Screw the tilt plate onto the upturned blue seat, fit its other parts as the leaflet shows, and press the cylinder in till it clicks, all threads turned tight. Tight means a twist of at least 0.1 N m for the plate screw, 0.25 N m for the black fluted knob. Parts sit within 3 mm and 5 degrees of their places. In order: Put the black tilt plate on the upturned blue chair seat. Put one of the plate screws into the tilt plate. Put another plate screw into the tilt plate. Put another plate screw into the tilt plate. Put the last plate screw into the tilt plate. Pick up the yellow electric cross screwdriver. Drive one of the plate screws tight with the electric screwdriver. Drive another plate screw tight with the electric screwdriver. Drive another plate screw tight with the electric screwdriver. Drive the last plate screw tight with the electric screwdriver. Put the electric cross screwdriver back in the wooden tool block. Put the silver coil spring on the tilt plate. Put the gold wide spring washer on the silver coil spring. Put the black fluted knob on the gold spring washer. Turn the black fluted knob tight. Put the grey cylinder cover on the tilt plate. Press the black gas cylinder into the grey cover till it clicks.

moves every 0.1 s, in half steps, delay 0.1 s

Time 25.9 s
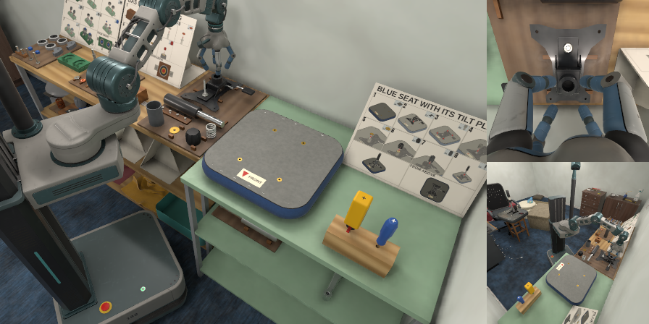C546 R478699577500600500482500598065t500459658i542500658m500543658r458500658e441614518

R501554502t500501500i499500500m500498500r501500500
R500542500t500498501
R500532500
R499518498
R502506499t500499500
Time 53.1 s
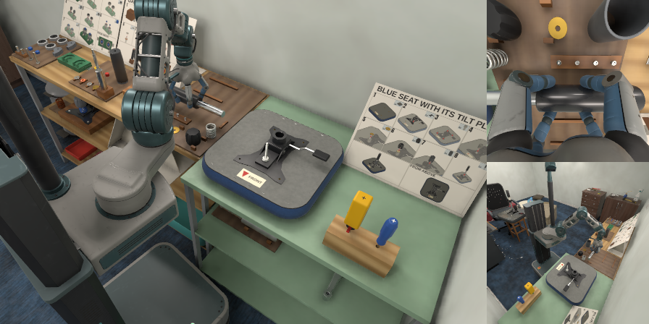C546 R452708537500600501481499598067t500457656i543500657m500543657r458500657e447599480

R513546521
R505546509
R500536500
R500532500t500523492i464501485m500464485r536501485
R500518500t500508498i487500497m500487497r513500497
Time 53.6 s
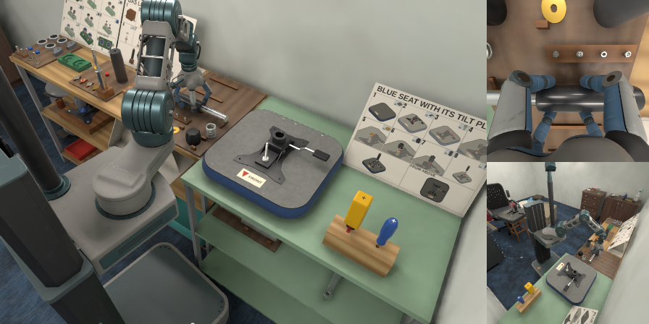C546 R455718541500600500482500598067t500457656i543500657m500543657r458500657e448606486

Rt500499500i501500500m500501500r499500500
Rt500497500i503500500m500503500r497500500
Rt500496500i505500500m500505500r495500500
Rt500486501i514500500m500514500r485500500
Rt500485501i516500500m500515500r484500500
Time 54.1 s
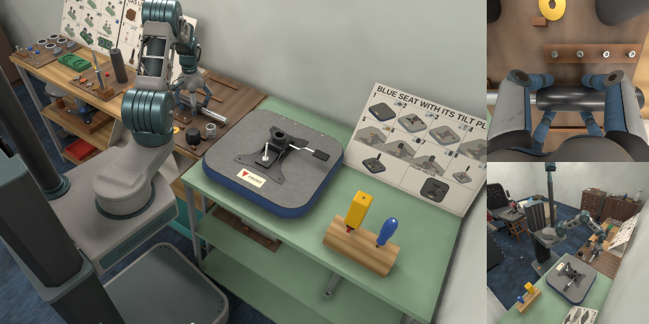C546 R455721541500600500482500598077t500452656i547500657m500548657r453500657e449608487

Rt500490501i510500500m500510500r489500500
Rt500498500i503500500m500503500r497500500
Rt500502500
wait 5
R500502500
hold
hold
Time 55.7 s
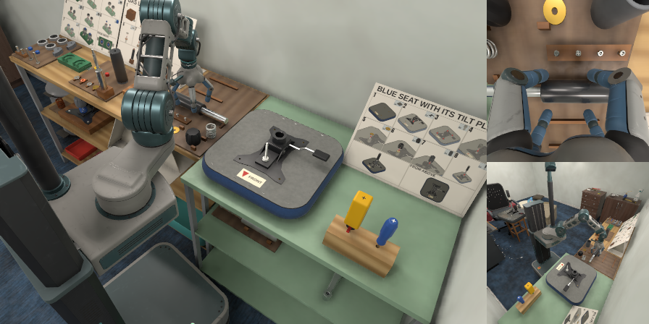C546 R455715541500600500482500598098t500442658i559500657m500559657r441500657e448605485

R492446473498482501500t500512500i488500500m500488500r512500500
R484484449500472500500t500512500i488500500m500488500r512500500
R479512440500466500500t500512500i488500500m500488500r512500500
R479524440498464501500t500512500i488500500m500488500r512500500
R482528445498468501500t500512500i488500500m500488500r512500500
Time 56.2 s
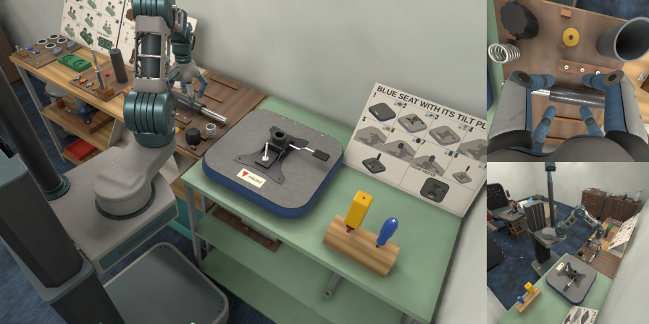C546 R451705530500600501461499592070t500456658i545500658m500545657r455500658e447595475

R485524454500474500500t500512500i488500500m500488500r512500500
R491514471500484500500t500513500i488500500m500488500r512500500
Rt500513500i488500500m500488500r512500500
Rt500512500i487500500m500488500r512500500
Rt500506500i488500500m500489500r512500500
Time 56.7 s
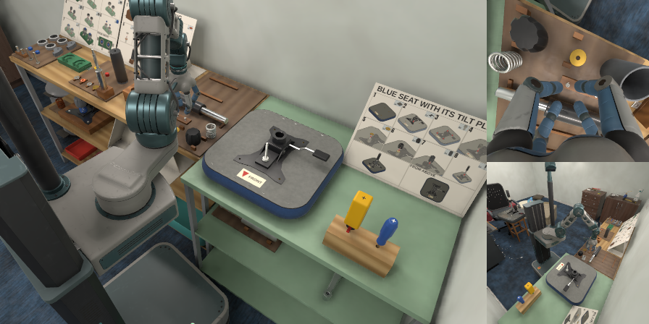C546 R448710522500600501446500584036t500474658i529500658m500529658r471500658e446593472

Rt500504500i494500500m500495500r506500500
Rm500498500
R500512500t500506498i494500497m500494497r506500497
R500532500t500501500i498500500m500497500r502500500
R500544500i499500500m500498500
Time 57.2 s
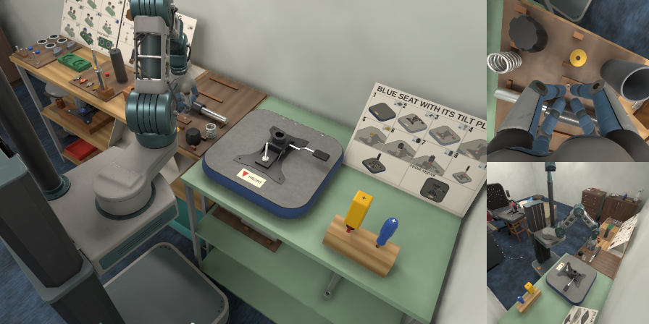C546 R449711522500600500447500585016t500484657i518500657m500518657r482500657e447593472

R500544500
R500536500t500499500
R502530499
R501520497
hold
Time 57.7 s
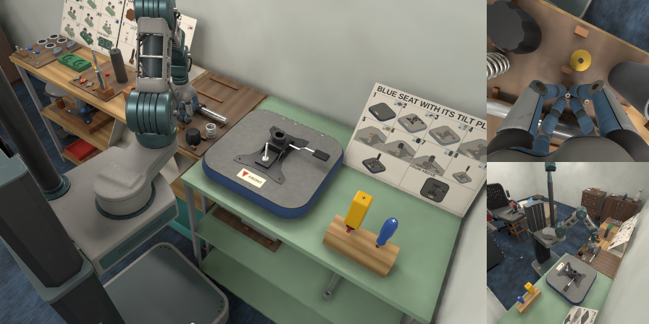C546 R449721523500600500447500585016t500482657i518500657m500518657r482500658e447599478

hold
hold
Rt500505500i496500500m500496500
hold
Rt500505500i495500500m500496500
Rt500505500i495500500m500495500
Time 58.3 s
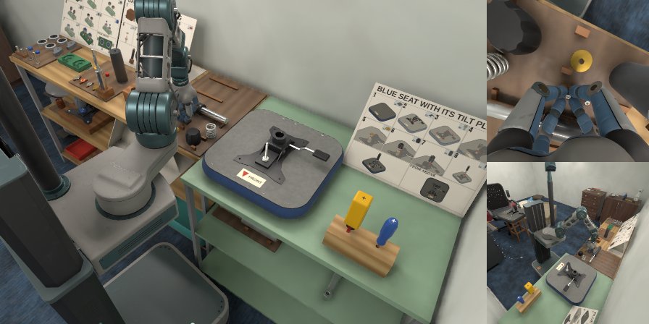C546 R449722522500600500447500585009t500487657i515500657m500515657r482500658e447599479

Rt500501500i495500500m500501500
Rt500502499i498500499m500498499r504500499
Rt500502498i498500498m500497498r504500498
Rm500495497
Rm500496498r502500499
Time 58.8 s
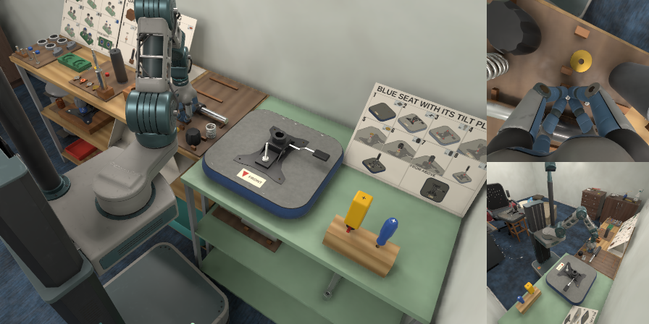C546 R449722522500600500447500585008t500488657i512500657m500515658r484500657e447599479

hold
hold
R500486500
R500468500
R504448499
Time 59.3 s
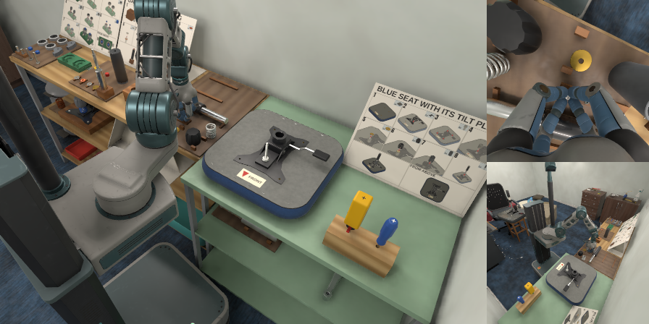C546 R449720522500600500447500585007t500488657i512500657m500514657r485500657e447599478

R513438496500502500500
R547444483498510501500
R585458469498516501500
R611468459500520500500
R616472455500520500500
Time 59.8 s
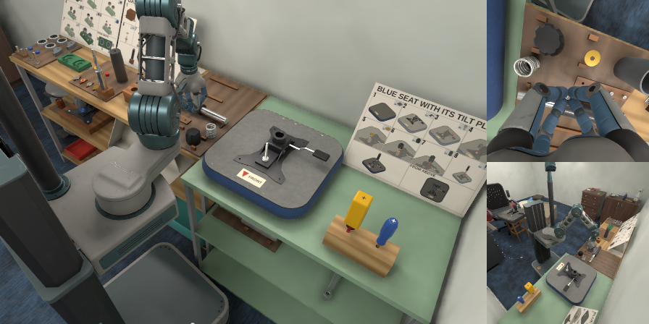C546 R461707518500600500454500589007t500488657i512500657m500514657r485500657e452592468

R616474455500520500500
R618478454498520501500
R620480456498522501500
R618480454500522500500
R618482454499522498500
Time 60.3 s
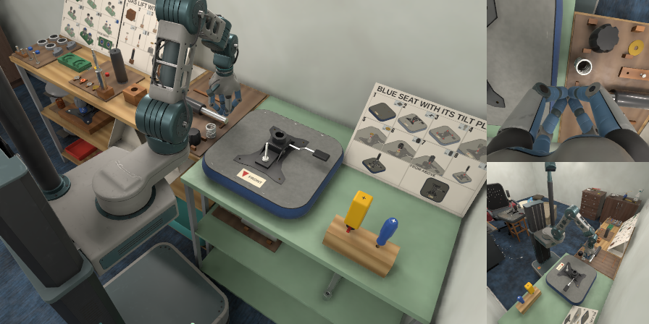C546 R492700506499600500471500596007t500488657i512500657m500514657r485500657e467589457

R618484454499520498500
R618486456500520500500
R618486456500522500500
R620488454500522500500
R618490454499520498500
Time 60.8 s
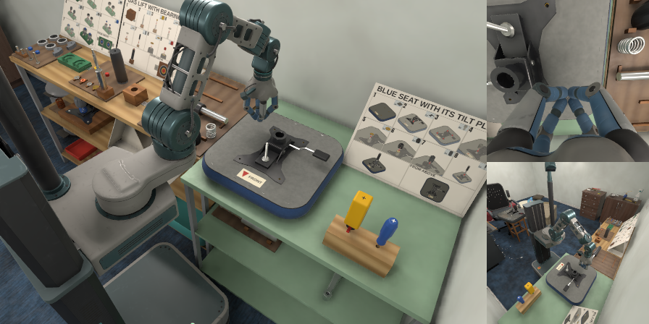C546 R523696494499600500491500600007t500488657i512500657m500514657r485500657e482591449

R614494456499520498500
R607496460500520500500
R597502463500518500500
R586506466501514497500
R566516475501512497500
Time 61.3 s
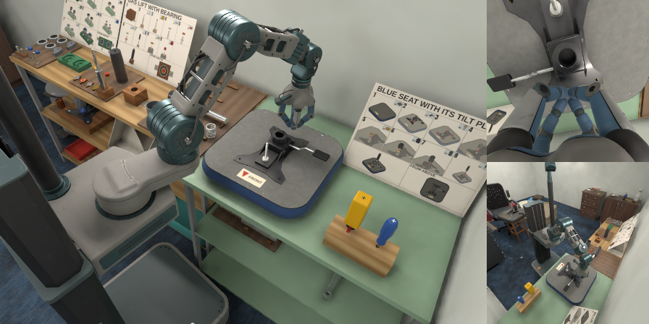C546 R552695483499600500508500600007t500488657i512500657m500514657r485500657e498598445

R549520482499510498500
R527516492
hold
hold
hold
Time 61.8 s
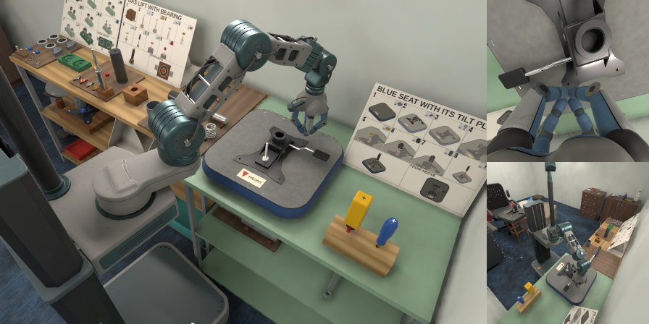C546 R561698479500600500513500599007t500488657i512500657m500514657r485500657e505604444

hold
hold
R498518501
R498536501
R499540503
R499532503
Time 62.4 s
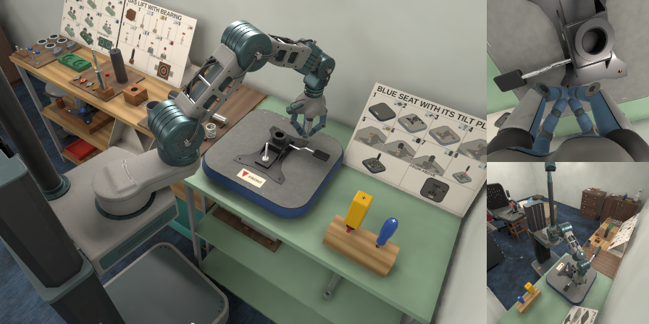C546 R560702479500600499513501599007t500488657i512500657m500514657r485500657e506605445

R498524501
R500516500
R499508498
R499504498
hold
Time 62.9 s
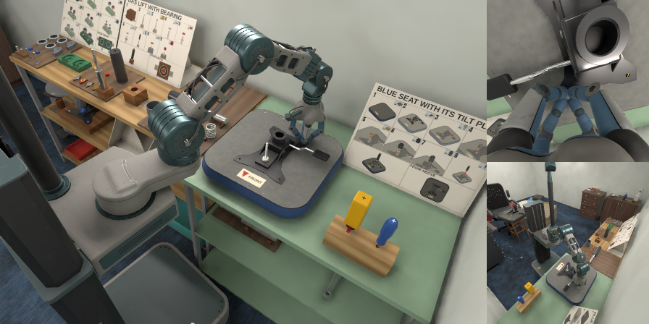C546 R560708480500600500513500599007t500488657i512500657m500514657r485500657e507607446

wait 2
R500500500
R500502500
R500504500
R500504500
R500504500
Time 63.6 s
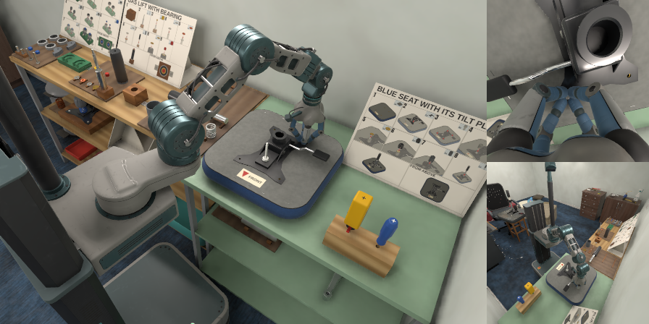C546 R560709480500600500513500599007t500488657i512500657m500514657r485500657e508607446

hold
hold
hold
Rt500501500i499500500m500498500
Rt500501500i499500500m500501500r499500500
Rt500498500i502500500m500502500r498500500
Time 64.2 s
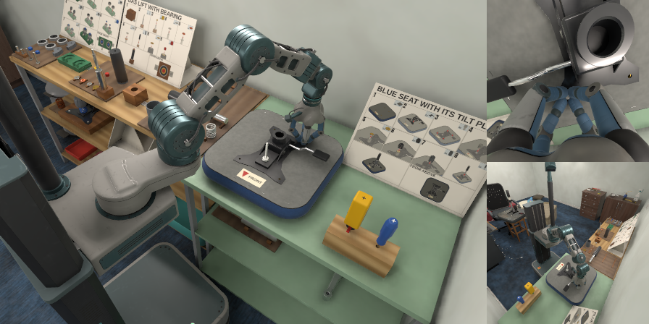C546 R560709480500600500513500599008t500488657i513500657m500514658r485500657e508608446

Rt500496500i504500500m500503500r496500500
Rr497500500
Rt500497500m500501500r501500500
Rt500498500i502500500m500501500r501500501
hold
Rr499500501
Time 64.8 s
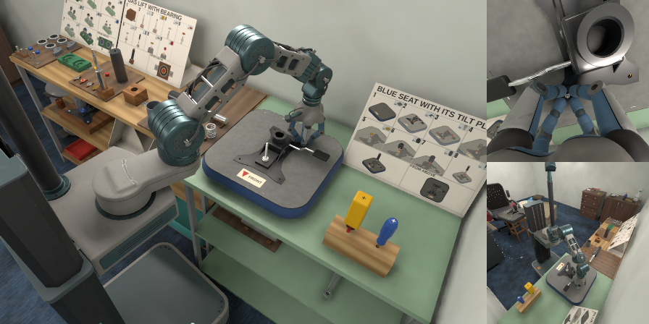C546 R560709480500600500513500599015t500483657i517500657m500517658r483500657e508608446

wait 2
R500466500
R494434502500498500500
R462426514500486500500
R427440529501470502500
R402460542501462502500
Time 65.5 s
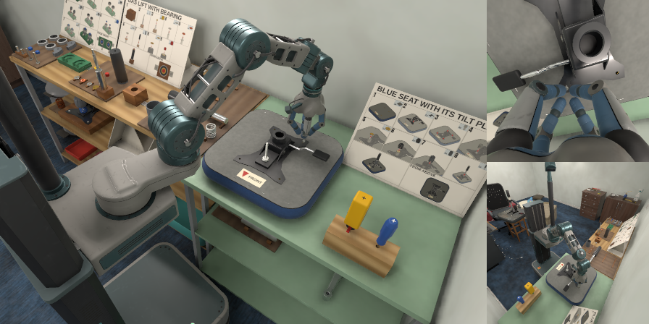C546 R557699480500600500509500600016t500483657i517500657m500518658r482500658e503602445

R391476545500460500500
R385490547498460501500
R385496547498460501500
R384502545499460503500
R384504545501460502500
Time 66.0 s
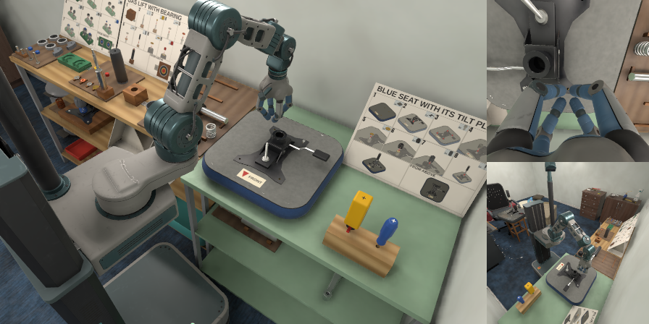C546 R529693492501600500474500596016t500483657i517500657m500518658r482500658e486592447

R385506547501460502500
R385508547500460500500
R385510547498460501500
R387512546501460502500
R386514544501460502500
